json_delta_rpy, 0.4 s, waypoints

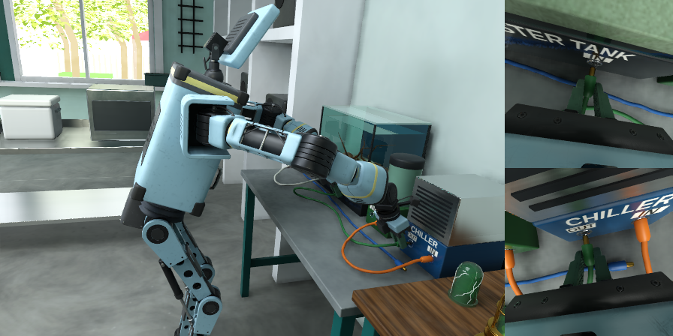R 635 -439 857, 51 1 -86, 2 -100 0, 18. L 626 -22 858, 50 1 -87, 1 -100 -1, 18. Base. Camera -112 -1277 1415, 26 91 -31, 97 -25 6

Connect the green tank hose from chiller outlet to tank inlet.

{"right": {"position": {"x": 12.6, "y": 0.2, "z": -4.1}, "rotation": {"roll": 0.0, "pitch": 0.0, "yaw": -0.1}, "grip": 0.00}, "left": {"position": {"x": 13.2, "y": -0.3, "z": -3.9}, "rotation": {"roll": -0.1, "pitch": -0.1, "yaw": 0.0}, "grip": 0.00}, "base": {"forward": 0.0, "left": 0.1, "turn_left": 0.0}}
